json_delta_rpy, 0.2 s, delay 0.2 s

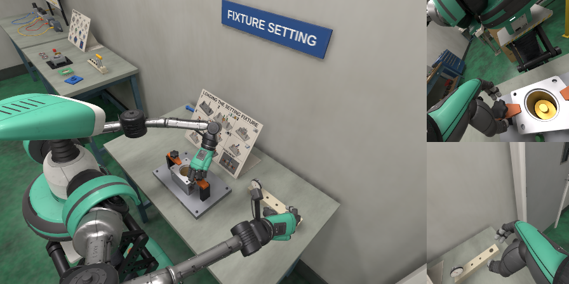R 436 -526 288, 59 49 -64, 64 -77 1, 44, tips 15 17 124, 24 76 125, 7 77 125, -10 40 66, -21 39 59. L 410 -164 151, -1 0 -100, 97 25 -1, 51, tips 14 -13 124, 24 -79 125, 7 -79 125, -10 -40 65, -21 -39 59. Base. Camera 8 -691 963, 50 53 -68, 73 -68 0

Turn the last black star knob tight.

{"left": {"position": {"x": 3.3, "y": -3.3, "z": 1.6}, "rotation": {"roll": 0.3, "pitch": -1.1, "yaw": 16.0}, "grip": 0.51}}
